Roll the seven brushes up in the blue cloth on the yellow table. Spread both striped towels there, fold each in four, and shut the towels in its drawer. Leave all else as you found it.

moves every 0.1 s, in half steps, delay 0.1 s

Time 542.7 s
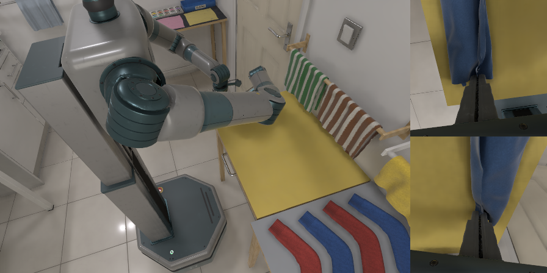C550 R572717481537589528471483594002e537628383 L504718461500600500528500404002e448641524

hold
R499494498 L499496498
R499490498 L499492496
R499486496 L499486496
R500482494 L502482494
R500480492 L503480490
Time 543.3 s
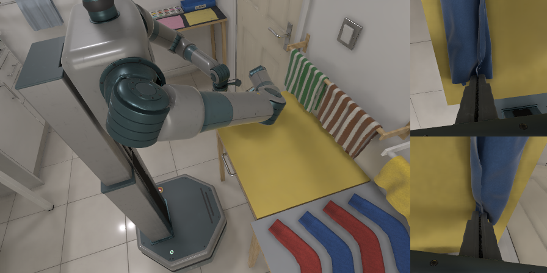C550 R572717481537589528472482594002e537628382 L503717461500600500528500404002e448641524

R502478488 L502480486
R502480486 L503482482
R503482482 L504484478
R504486478 L506488475
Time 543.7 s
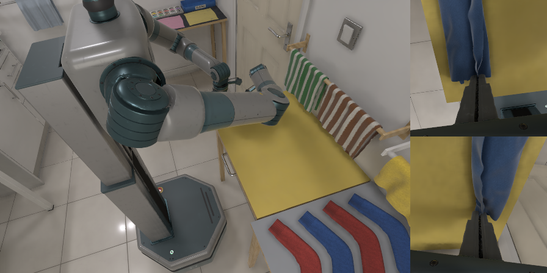C550 R572714480537588528472482594002e539627380 L504715459500600500528500404002e450641523

R505492476 L506494475
R505500476 L506502475
R504506478 L505510476
R503512482 L504516480
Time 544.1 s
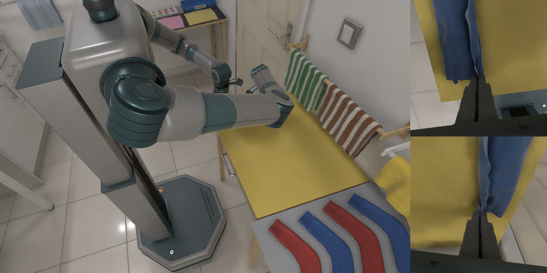C550 R573713477537588528471482594002e542627377 L505714456500600500528500404002e452642521

R502516488 L502518486
R500516494 L500518492
R499516498 L499518496
R498514499 L499516498
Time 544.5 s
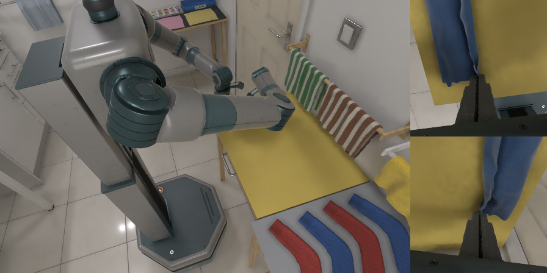C550 R574715475537589528472482594002e541628375 L506717453499600500528500404002e453645519

R498512499 L498512499
hold
hold
hold
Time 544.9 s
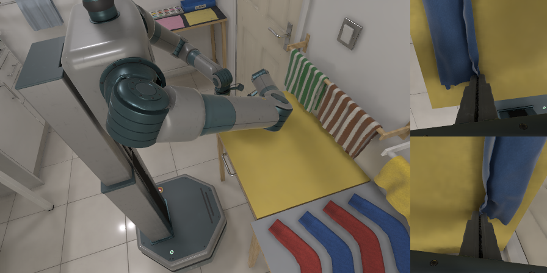C550 R574717475537589528472482594002e540629376 L506719453500600500528500404002e453645519

L499500498
R499498498
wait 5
R498500499 L498500499
R498502499
R498502501 L498502501
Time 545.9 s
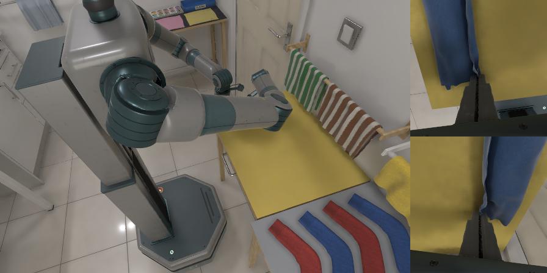C550 R574718475537589528472482594002e540629376 L506719453500600500528500404002e452645519

L497500503
R497498503 L498500506
R497498503 L498498506
R496498505 L496498507
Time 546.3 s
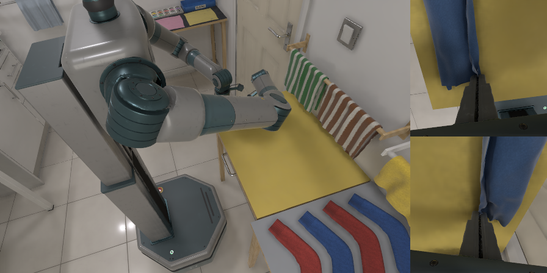C550 R574718475537589528472482594002e540629377 L506719454500600500528500404002e452645519

R496498505 L496498507e499490510
R496496507 L495498509
R496496507 L495498509
R496496507 L495498509
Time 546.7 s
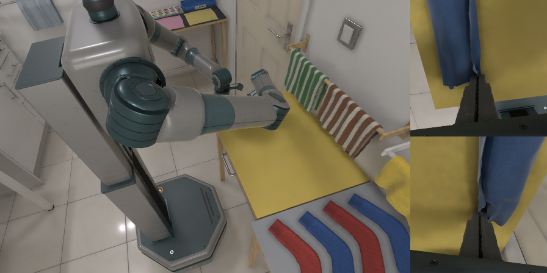C550 R573718477537589528472482594002e539629378 L505719455500600500528500404002e451644520

R496498505 L496498507
R496498505 L496498505
R497498503500500500514 L497498503500500500514
R498498501500500500505 L498498501500500500505
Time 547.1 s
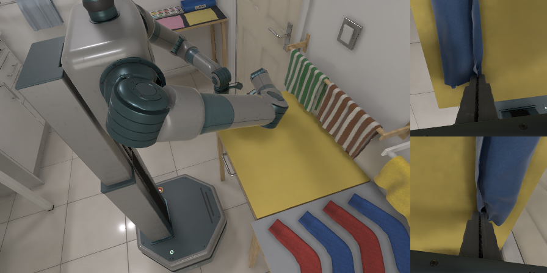C550 R573718478537589528472482594002e538629379 L505719457500600500528500404002e451643521

R500498494500500500493 L501498498
R500498494500500500500
R502496492500500500505 L502498494501500498508
L500498494
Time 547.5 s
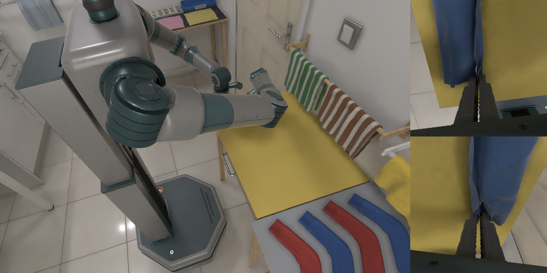C550 R573718478537589528471482594012e538629380 L505719457499600500528500404007e450643521

R500498494 L500498494
hold
L499498496
hold
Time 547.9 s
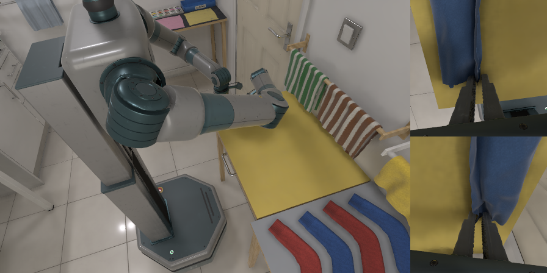C550 R573718478537589528472483594012e538629379 L505719457500600500528500404012e450643521

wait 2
R501484490 L495486494
R502470480e524482482 L490472491500500500505
R503456468 L487452488
R501452454500502500500 L486440483502500501503
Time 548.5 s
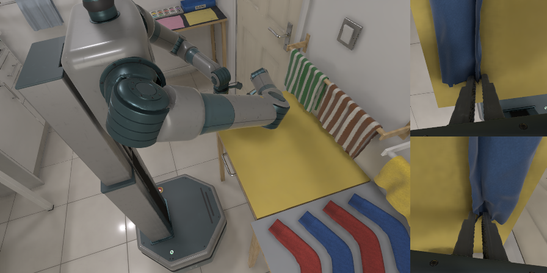C550 R573717477537589528472483594012e540628378 L504718456500600500528500404018e451643521

R500452439502510501500 L489428482
R494452429505520504505 L491424481502500501506
R491452418507530504500 L492422479
R490454409508536507500 L494426479499500502504
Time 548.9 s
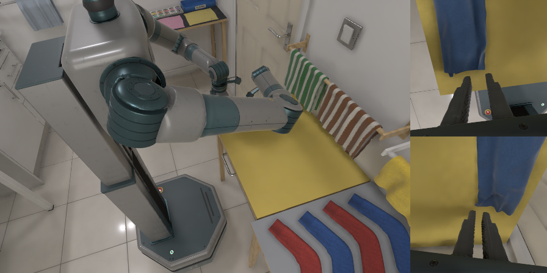C550 R573709467538588527477481595018e548625366 L503707454500600500528500404027e454641522

R488456400510540507500 L495434482
R486460395510544507503 L494444486
R485464391510544507500 L495464490
R485466391510544507503
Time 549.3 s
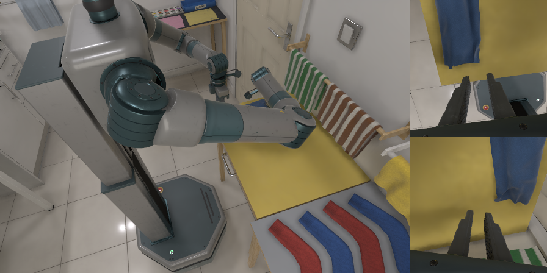C550 R572703454540588524496476597020e551626355 L502698451500600500528500404031e457640522

R485470389508544507500
R487474392508544507503 L499496498
R488478396508542507500
R488482402508540507500
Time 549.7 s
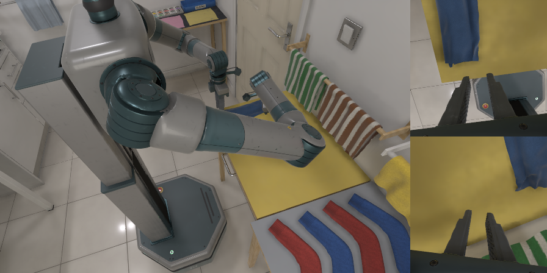C550 R570698438542589519519471594026e553628341 L502695451500600500528500404031e458640522

R490486409508536507500
R491486418507532504504
R494490429505528504500
R495494440503522503500
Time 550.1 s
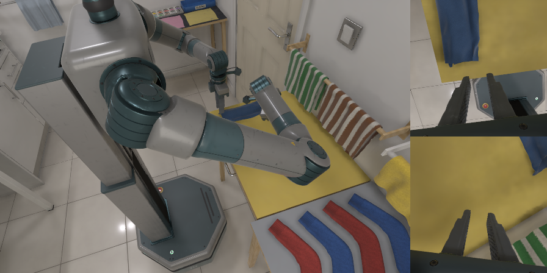C550 R569696423542589515538468586030e553631330 L502695451500600500528500404031e458640522

R498496460503516503500
hold
hold
R499498496
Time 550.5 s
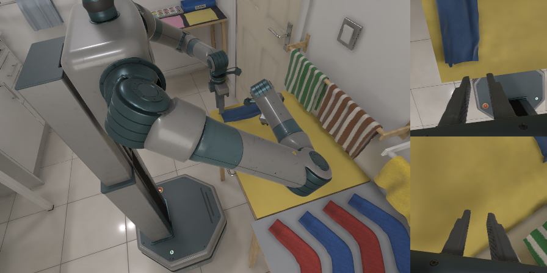C550 R568695416542590513547467581030e552632324 L502695451500600500528500404031e458640522

hold
hold
R493496496500504500500 L504494507501500498500
R487496494502510501500 L510490516501500498505
R481494492504516501500 L519488527501500496500
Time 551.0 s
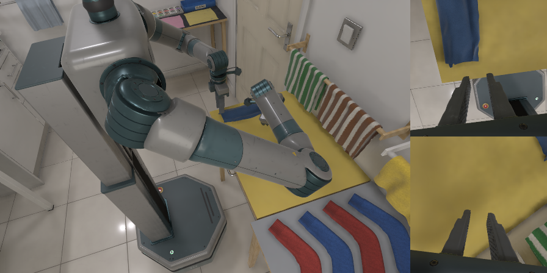C550 R568695415542590512549467580030e552632324 L503695452500600500528500404035e458639522

R478494491503518503500 L526488533
R476494491503520503500 L533490537501500496500e502472521
R473494492503522503500 L539490537502500494500
R471496491505524504500 L547490539
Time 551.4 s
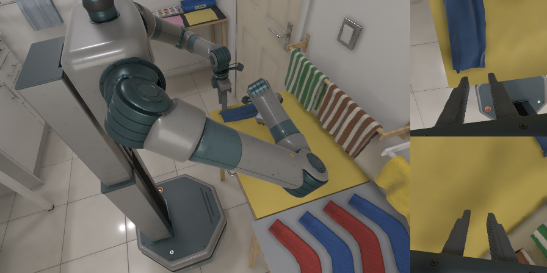C550 R565694414542590510557466575030e551634324 L506694456502600500528500404036e457637524

R471496493505526504505 L551492540502500494504
R468496497505528504500 L557494540502498494500
R465496498505528504496 L563496540502500492500
R462498501505530506500 L568500539502500492500
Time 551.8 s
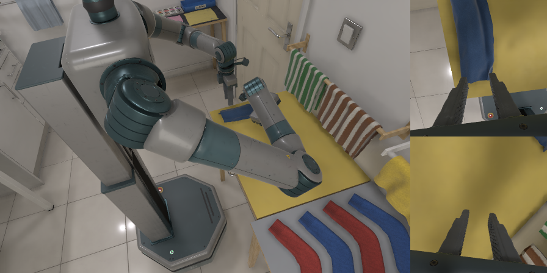C550 R560694414541591506567465565035e549637326 L515693463504600501529500404040e458633527

R462498501507532506500 L572500538502500492500
R461498505507534506500e481522530 L574502537502500492500
R458500506507534504500 L579504536502500492503
R458500508507536504500 L579508534502500492500
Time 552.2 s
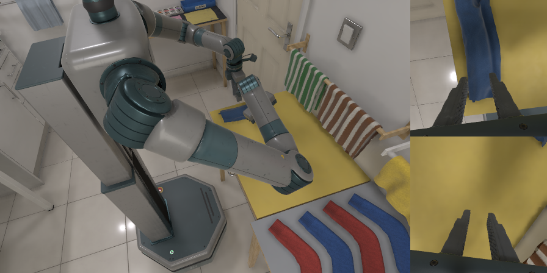C550 R554694414538592502580466550032e545642331 L527693470508600502529500404043e461630527

R457500510507536506505e485518535 L581508535503500490500
R457502512507538506500e493506538 L582510533503500490500
R456502514507538506500e502496540 L582512533503500490503
R456502516508540507500e502492540 L581512531502500492500
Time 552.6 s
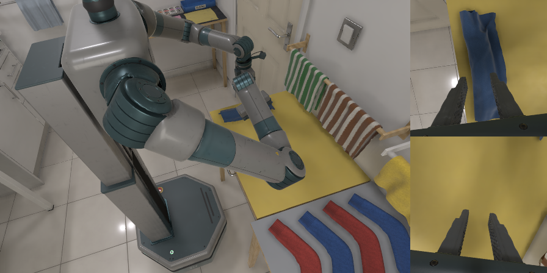C550 R548694416536593499588467534037e542645335 L538695475512599503529500404046e464630526

R455502518508542507500e502492540 L579514528502500492500
R454504520508542507500e502490542 L578514526502500492500
R456504522508542507500e500490542 L574516524502500492504
R455504524508542507500e500490542 L571516521502500492500
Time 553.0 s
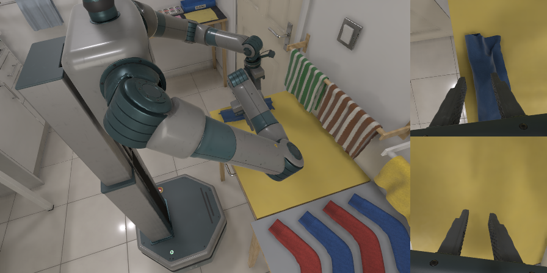C550 R541695419532595495594469512037e543644341 L551698480515599504528500404050e469630524

R457506525508544509500e500492542 L566516522502500492500
R455506526508544509500e498492541 L562518517502500492500
R456506527508544509500e499492539 L558518515
R456506528510544507500e497490539 L552518514504500495500
